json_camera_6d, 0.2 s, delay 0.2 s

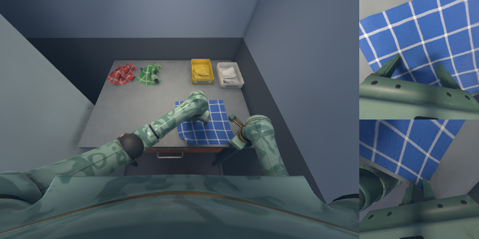R 261 110 591, -1 38 92, 71 -65 27, 20. L 95 -4 659, 13 29 95, 87 43 -25, 96. Base. Head 0 60. Camera 1385, 0 -50 -87
{"right": {"position": [0.261, 0.110, 0.591], "rotation": [-0.704, -0.659, 0.265, 0.710, -0.648, 0.275], "gripper": 0.020}, "left": {"position": [0.095, -0.004, 0.659], "rotation": [0.479, -0.855, 0.197, 0.869, 0.430, -0.247], "gripper": 0.096}, "base": [0.000, 0.000, 0.000], "head": [-0.001, 1.049]}

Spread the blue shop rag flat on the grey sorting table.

{"right": {"position": [0.262, 0.104, 0.589], "rotation": [-0.707, -0.654, 0.270, 0.707, -0.648, 0.283], "gripper": 0.040}, "left": {"position": [0.094, -0.009, 0.655], "rotation": [0.495, -0.849, 0.185, 0.858, 0.443, -0.260], "gripper": 0.086}, "base": [0.000, 0.000, 0.000], "head": [-0.001, 1.049]}
